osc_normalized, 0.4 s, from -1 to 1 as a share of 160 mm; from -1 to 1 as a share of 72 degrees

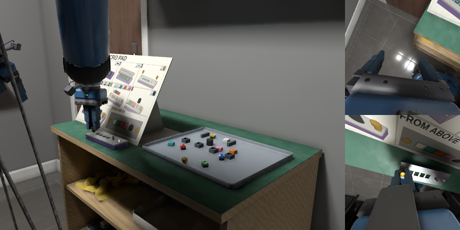R 498 74 46, 0 0 -100, 4 -100 0, 14. L 444 349 148, 44 16 -88, -12 -96 -24, 94. Camera -311 -495 329, 91 32 -25, 33 -94 0

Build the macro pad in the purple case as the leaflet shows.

[0.000, 0.006, 0.005, -0.006, 0.002, -0.679, 1.00, 0.000, 0.000, 0.000, 0.000, 0.000, 0.000, -1.00]
